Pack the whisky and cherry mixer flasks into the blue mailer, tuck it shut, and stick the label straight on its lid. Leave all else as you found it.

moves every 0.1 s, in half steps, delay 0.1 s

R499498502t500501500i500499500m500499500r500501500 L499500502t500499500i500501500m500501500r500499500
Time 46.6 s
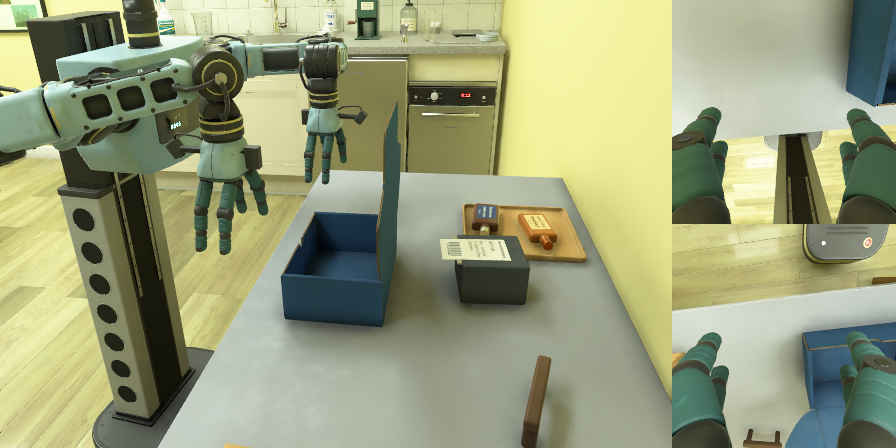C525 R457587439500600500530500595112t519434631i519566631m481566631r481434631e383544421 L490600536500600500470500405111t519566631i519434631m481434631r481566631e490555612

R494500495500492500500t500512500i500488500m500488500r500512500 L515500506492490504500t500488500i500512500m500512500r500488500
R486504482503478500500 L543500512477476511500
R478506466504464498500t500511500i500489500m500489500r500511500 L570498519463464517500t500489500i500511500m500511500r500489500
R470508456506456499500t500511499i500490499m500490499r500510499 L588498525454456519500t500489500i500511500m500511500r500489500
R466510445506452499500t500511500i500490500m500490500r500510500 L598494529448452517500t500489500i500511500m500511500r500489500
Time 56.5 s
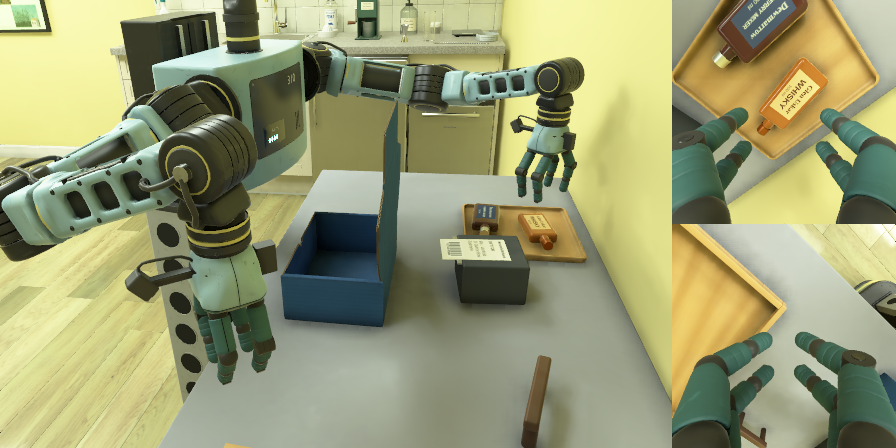C525 R468593370500600500454500589020t519482631i519518631m481518631r481482631e403564403 L599607513500600500584500554065t519541631i519459631m481459631r481541631e549567568

L500498507498576499500
L500498507500572500500
L500498507500566500500
L501498506500546500500
L499500504
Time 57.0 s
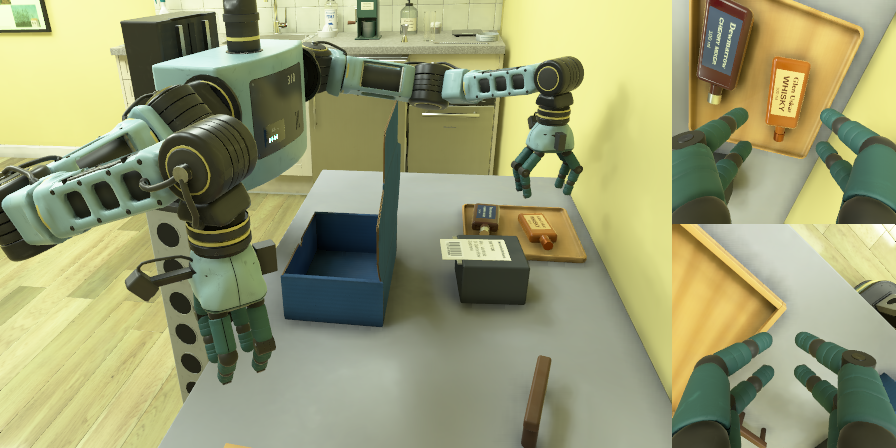C525 R468593370500600500454500589020t519482631i519518631m481518631r481482631e403564403 L600607514500600500600500505065t519541631i519459631m481459631r481541631e549567570

hold
hold
hold
L499530512
L501562518
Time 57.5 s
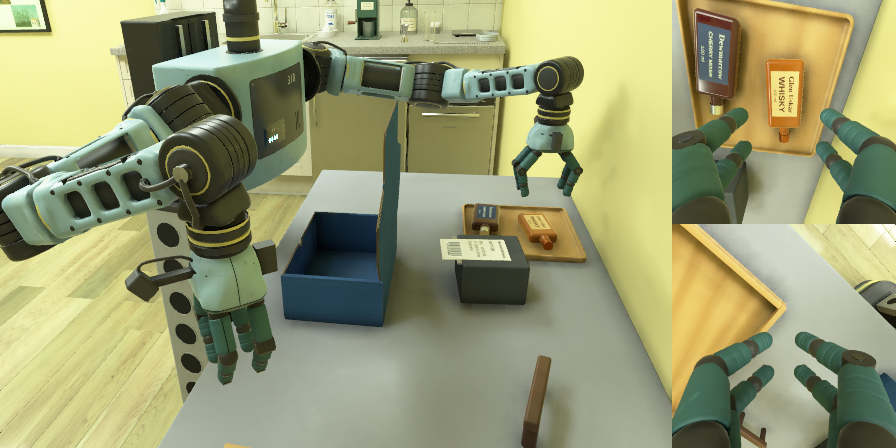C525 R468593370500600500454500589020t519482631i519518631m481518631r481482631e403564403 L600607514500600500600500494065t519541631i519459631m481459631r481541631e549567570

L502594521
L501608518
L499600512
L498580509
L499548504
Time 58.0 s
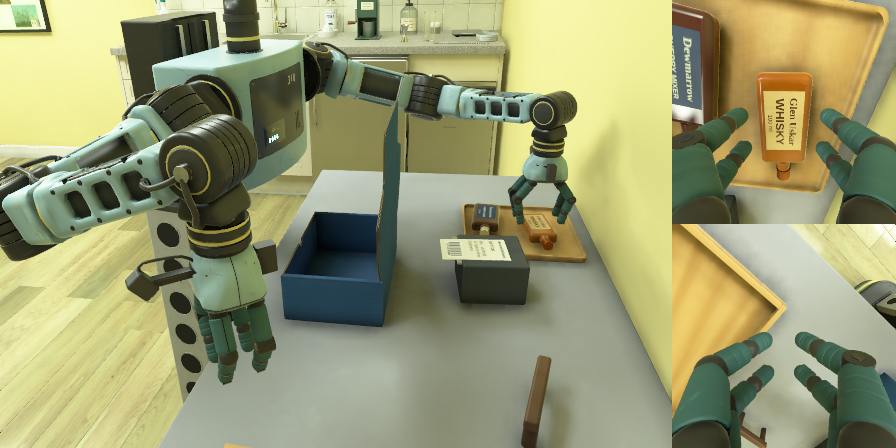C525 R468593370500600500454500589020t519482631i519518631m481518631r481482631e403564403 L600625517500600500600500495065t519541631i519459631m481459631r481541631e548574572

L498524503
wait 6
L499498502
hold
hold
Lt500488500i500512500m500512500r500488500
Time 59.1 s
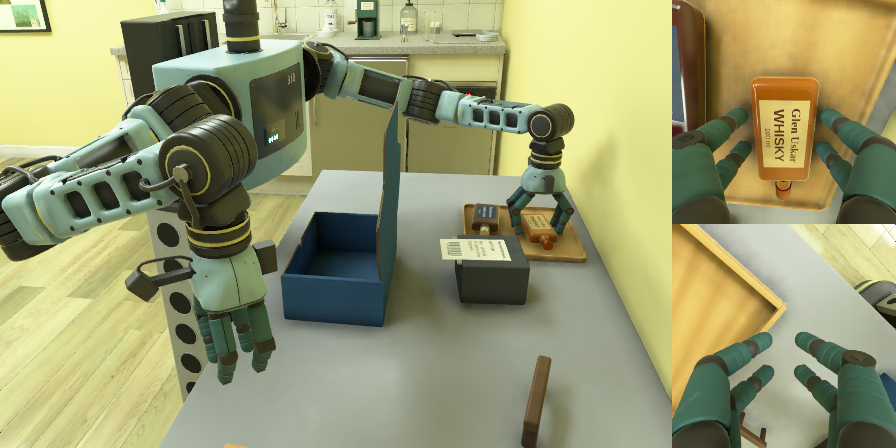C525 R468593370500600500454500589020t519482631i519518631m481518631r481482631e403564403 L600630517500600500600500495065t519541631i519459631m481459631r481541631e547576572

hold
Lt500488500i500512500m500512500r500488500
Lt500496499i500507499m500506499r500494499
Lt500486496i500523494m500523494r500478494
Lt500476492i500538486m500538486r500464487
Lt500473491i500541483m500541483r500460484
Lt500474492i500540484m500540484r500461485
L496480502e504488501
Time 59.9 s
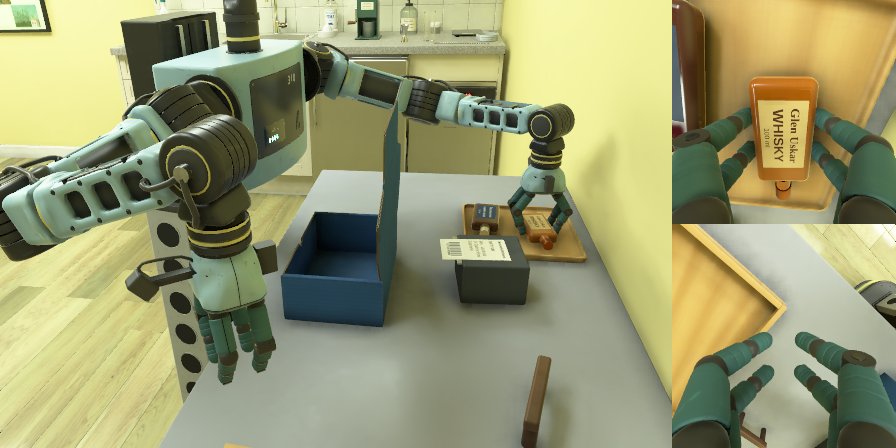C525 R468593370500600500454500589020t519482631i519518631m481518631r481482631e403564403 L600630517500600500600500495049t519532630i519467631m481467631r481532631e547576572

L496446502e508472506
L479416509500496500500e507472525
L446398523500490500500e504476552
L412402535500484500500
L387412546500480500500e489486593
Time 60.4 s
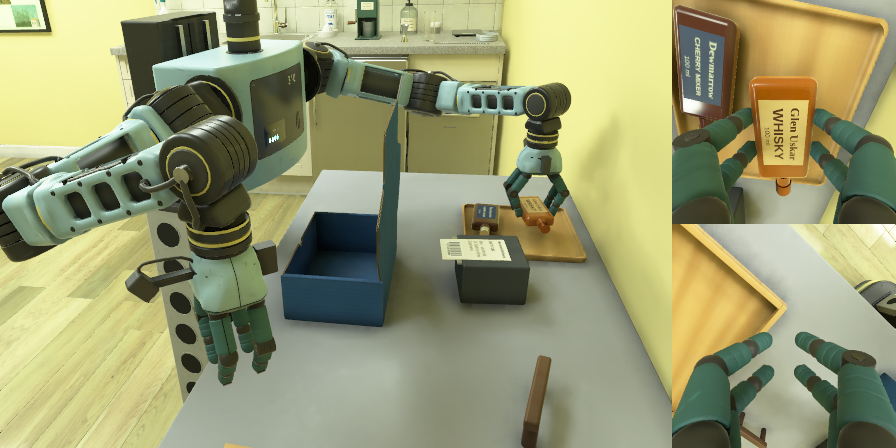C525 R468593370500600500454500589020t519482631i519518631m481518631r481482631e403564403 L596618518500600500600500498049t519532630i519467631m481467631r481532631e548573576

L374420554500478500500e484474600
L368424555500478503500e482458596
L367424556500478503500e479444589
L367424554502478504500e476444584
L367422554500478503500e473442574
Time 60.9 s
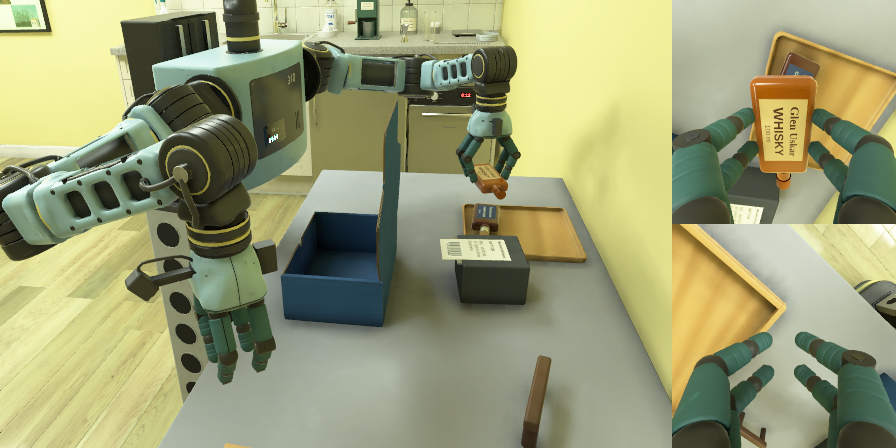C525 R468593370500600500454500589020t519482631i519518631m481518631r481482631e404564403 L574603527502600499599498511049t519532630i519467631m481467631r481532631e545567596

L366422551500478503500e473448560
L365420545501478506500e476452549
Re501496498 L364420540501478506500e480452537
L364422530500476503500e485448524
L360426519500474503500e495450506
